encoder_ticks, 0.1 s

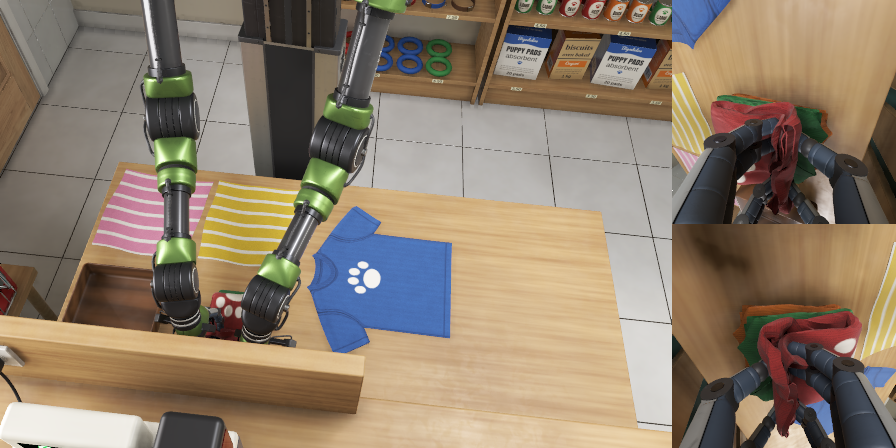R joints -15 22 55 4 -54 -163, 562 -46 72, -32 18 -93, -95 -3 32, 6, tips 0 -11 143, 12 12 146, -12 11 146. L joints -15 23 54 5 -54 -166, 564 47 72, -33 -16 -93, 95 -8 -32, 7, tips 0 12 144, 12 -12 146, -12 -12 146. Torso joints 788. Base. Camera 1077 272 1356, -55 -6 -83, -17 99 4
1874,2299,2675,2094,1434,194,6,0,-11,143,12,12,146,-12,11,146,1875,2306,2665,2106,1436,155,7,0,12,144,12,-12,146,-12,-12,146,788,0,0,2048

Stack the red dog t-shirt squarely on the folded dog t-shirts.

1870,2282,2701,2078,1460,206,27,0,-25,145,12,22,146,-12,23,147,1872,2290,2690,2094,1463,165,26,0,24,146,12,-23,147,-12,-22,147,788,0,0,2048
